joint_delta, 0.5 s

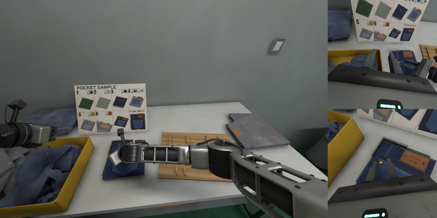R joints 56 3 -88 71 19 -45 -126, 531 135 856, 61 43 -67, 58 -81 0, 24. L joints 40 72 -45 110 62 -41 -162, 539 310 1026, 74 -27 -61, -34 -94 0, 36. Torso joints 469. Base. Camera 127 -16 1361, 81 -15 -57, -18 -98 0

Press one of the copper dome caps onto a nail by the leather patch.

R435622533740361259679500 L500500500500499500500500 B500500500
